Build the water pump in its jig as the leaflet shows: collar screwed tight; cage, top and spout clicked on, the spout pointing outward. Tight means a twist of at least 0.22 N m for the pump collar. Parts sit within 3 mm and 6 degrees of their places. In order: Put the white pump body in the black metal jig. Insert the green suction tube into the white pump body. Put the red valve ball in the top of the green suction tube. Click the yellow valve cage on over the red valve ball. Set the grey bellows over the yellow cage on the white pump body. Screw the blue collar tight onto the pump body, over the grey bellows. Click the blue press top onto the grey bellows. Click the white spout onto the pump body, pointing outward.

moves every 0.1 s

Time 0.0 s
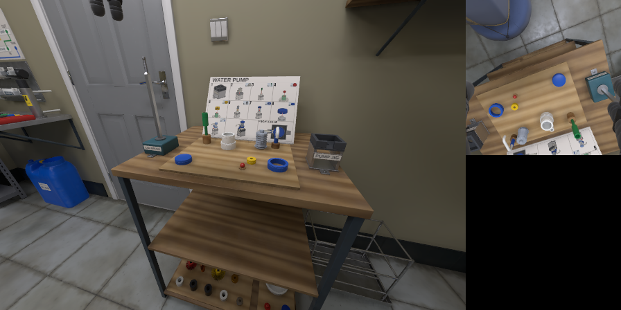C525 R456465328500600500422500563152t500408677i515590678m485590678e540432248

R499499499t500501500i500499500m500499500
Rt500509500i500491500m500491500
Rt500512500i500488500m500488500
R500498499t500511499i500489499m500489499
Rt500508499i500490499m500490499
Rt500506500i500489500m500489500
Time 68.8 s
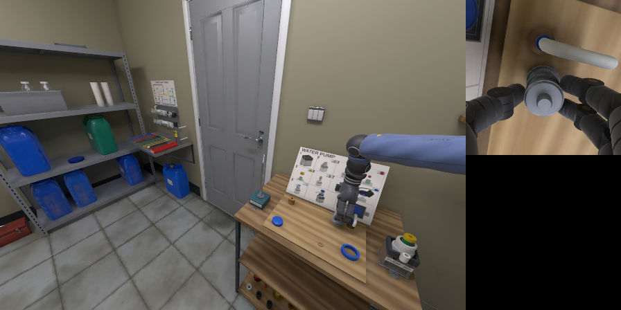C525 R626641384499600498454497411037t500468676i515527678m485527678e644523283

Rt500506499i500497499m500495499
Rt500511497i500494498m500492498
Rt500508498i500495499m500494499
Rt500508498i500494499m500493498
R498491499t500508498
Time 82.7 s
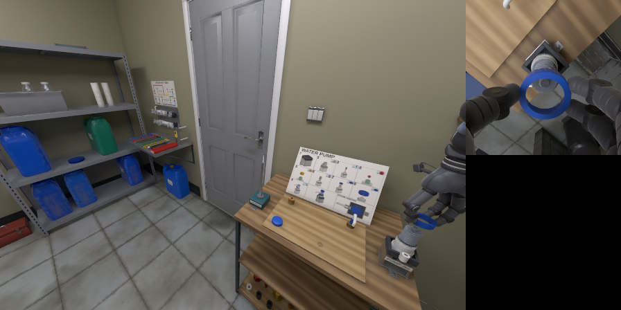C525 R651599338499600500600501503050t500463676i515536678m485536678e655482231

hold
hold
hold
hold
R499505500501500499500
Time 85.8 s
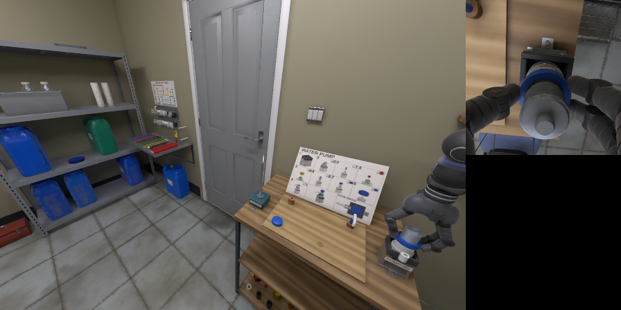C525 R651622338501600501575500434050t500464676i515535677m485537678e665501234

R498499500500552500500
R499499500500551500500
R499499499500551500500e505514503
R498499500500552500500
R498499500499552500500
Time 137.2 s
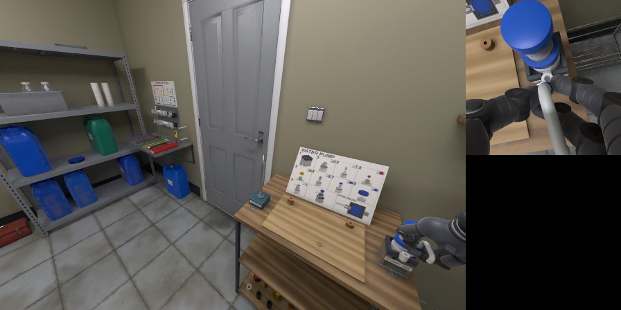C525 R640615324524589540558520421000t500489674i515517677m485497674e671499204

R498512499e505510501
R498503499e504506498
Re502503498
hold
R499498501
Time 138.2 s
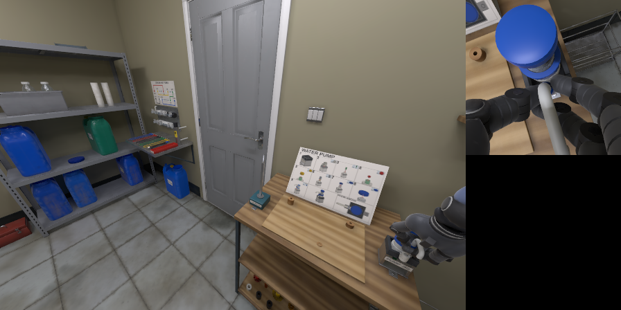C525 R642619329529590534550516415000t500489674i515516677m485497674e669498217

R500501502
R499502499
R499502499
R498503500
R498503500
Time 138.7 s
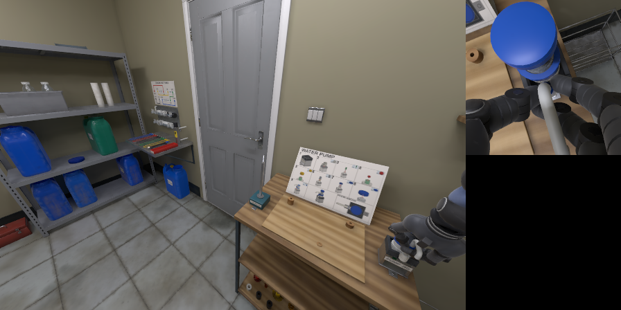C525 R643621330530590533548515414000t500489674i515516677m485497674e668498219

R498502500
hold
hold
R500502499503488498500e510511477
R500504498506477497500
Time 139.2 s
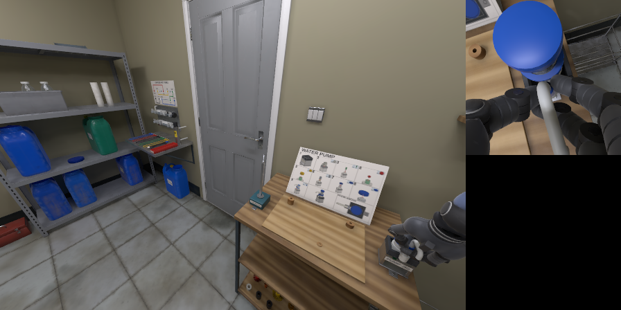C525 R643622329528588538558516420000t500489674i515516677m485497674e670500216

R501505496508481497500
R501506498510491497500
R499508502510498497500
R499509503509500497500
R500509503507501497500t500526485i500474489
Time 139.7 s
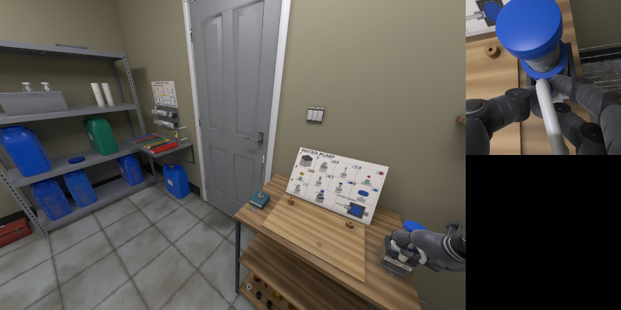C525 R643624329527580553568523430000t500489674i515517677m485497674e676510203

R500511503506503498500
R500512504505504499500
R501513505504504500500e506520504
R501513505503504500500e507522504
R501511504502504500500e506520505
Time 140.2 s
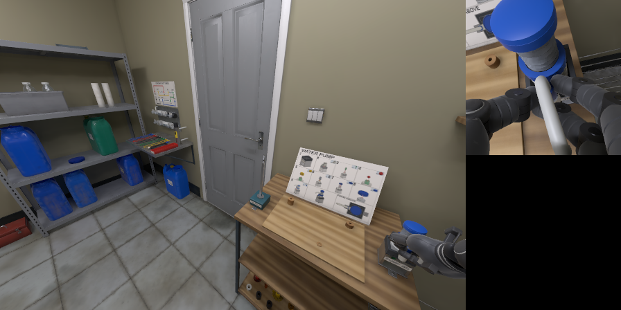C525 R644626330534574558563527427000t500490673i515517677m485497674e678515206

R501511505501504500500e503514509
R501510504500505501500
R500507503499506501500
R499504502499507501500
R497501501498507501500
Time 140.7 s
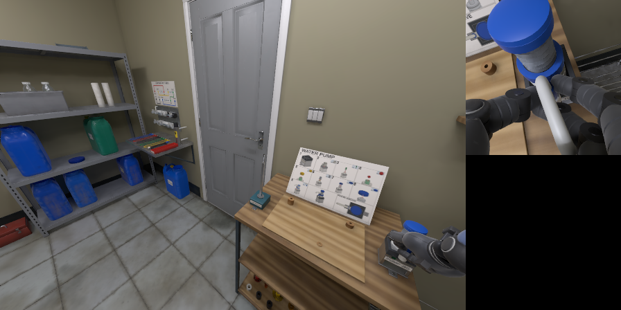C525 R643626330539574554556527422000t500490673i515517677m485497674e676513213

R497498500497507502500
R498495500497505503500
R498494500497503502500
R498494499
hold
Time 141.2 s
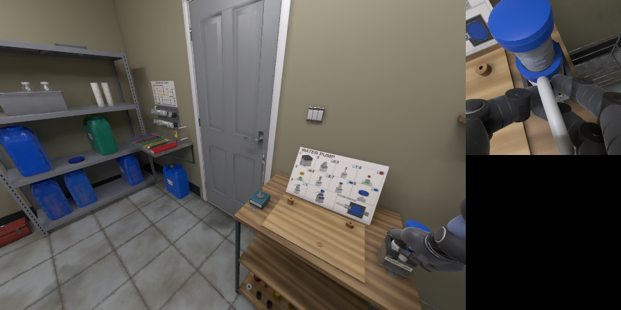C525 R642624329541578548550525417000t500490673i515517678m485497674e673508218

hold
hold
R498500500500502499500
R497501500499505497500
R496502501499506496500
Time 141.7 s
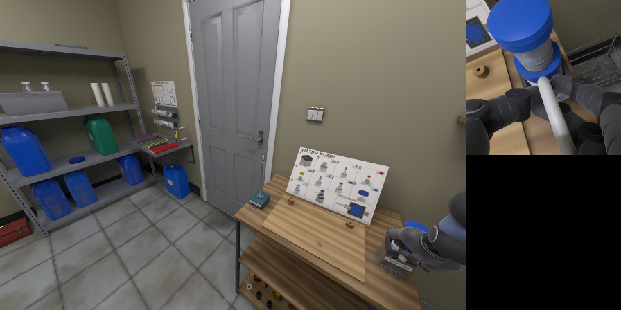C525 R642625330544577546547523415000t500490673i515517678m485497674e671506222

R496501502499505497500
hold
R499499499500501499500
hold
hold
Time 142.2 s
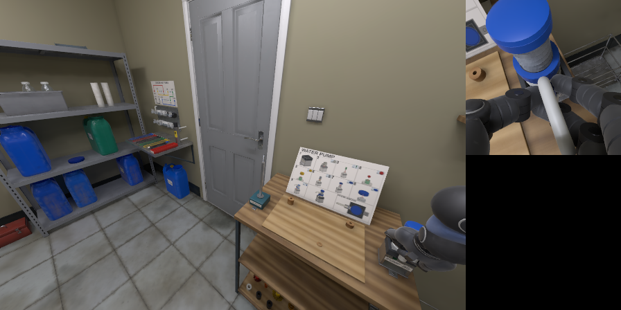C525 R642625329548576544545522413000t500490673i515517678m485497674e669505228

Ri500473487
hold
Rt500516492i500483493m500489494
Rt500503499i500497499m500498499
Rt500499500i500501500m500501500
Rt500498500i500502500m500502500
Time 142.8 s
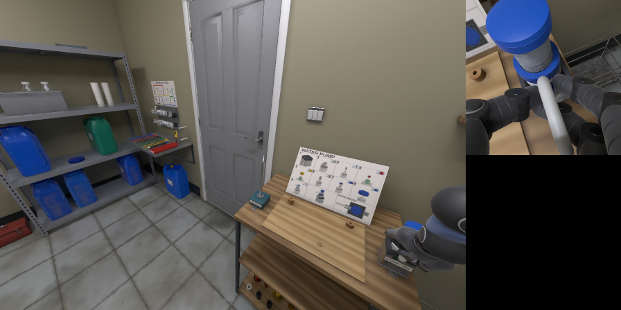C525 R642625329548576544545522413000t500488674i515519678m485499675e669504229

Rt500497500i500503500m500503500
Rt500493501i500505500m500509501
Rt500483502i500515499m500520502
Rt500475502i500521499m500528503
Rt500481502i500515500m500531503
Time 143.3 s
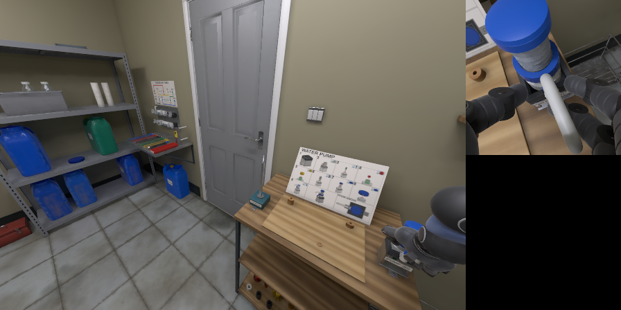C525 R642625329548576544545522413040t500467676i515536678m485521677e669504229

Ri500506500m500525502
R498496498m500513500
R497489494m500504500
R496480490t500499500
R495471489498500501500e498483480
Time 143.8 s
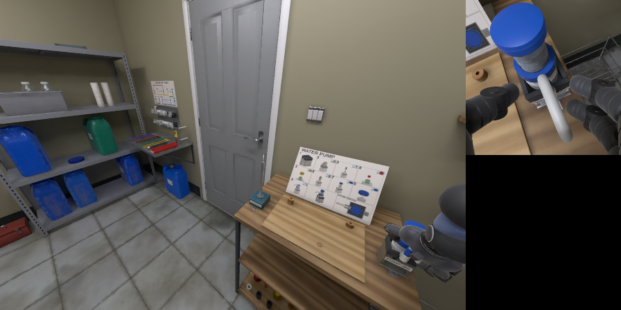C525 R641620327547576544545522413056t500461677i515539678m485538678e668502226

R494465489497500503500e495479477
R494460491495500504500
R494459492494500504500
R496460492495500504500
R497464492496500503500e492480478
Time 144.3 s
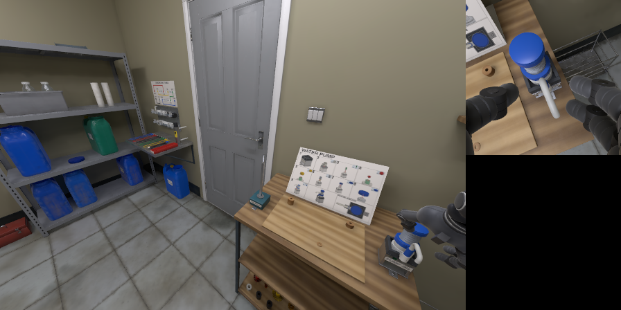C525 R639602322543582538544518412056t500460677i515539678m485538678e665490214

R497471493e487474483
R496479496e486475489
R497489498499500500500
hold
R500499500
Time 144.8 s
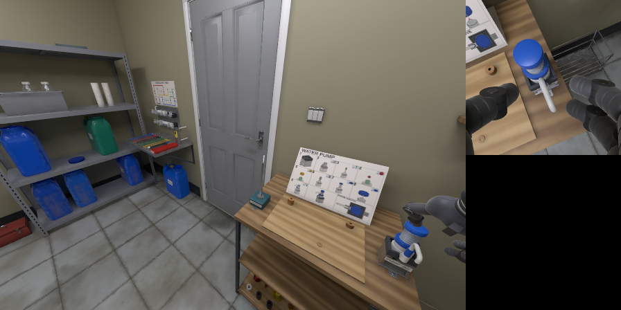C525 R639594320541584536543517411056t500460677i515539678m485538678e660481209

hold
hold
hold
hold
hold
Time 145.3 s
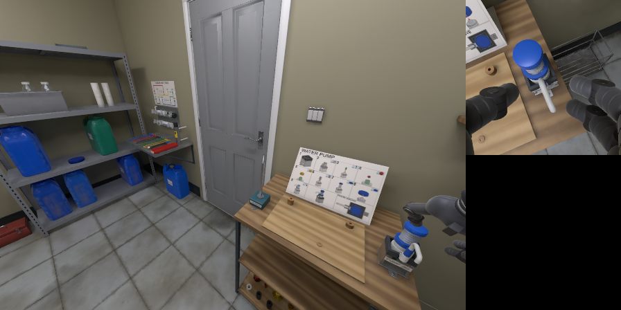C525 R638594320541584536543517411056t500460677i515539678m485538678e660481209

hold
hold
hold
hold
hold
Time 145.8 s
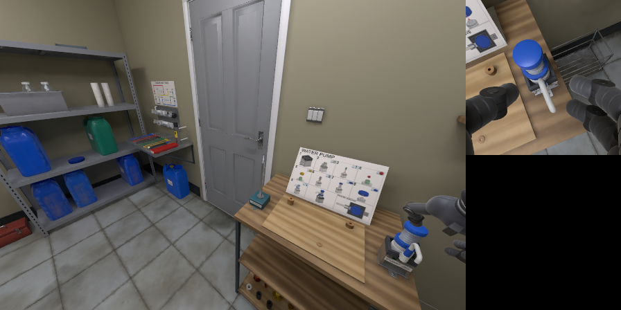C525 R638594320541584536543517411056t500460677i515539678m485538678e660481209

done
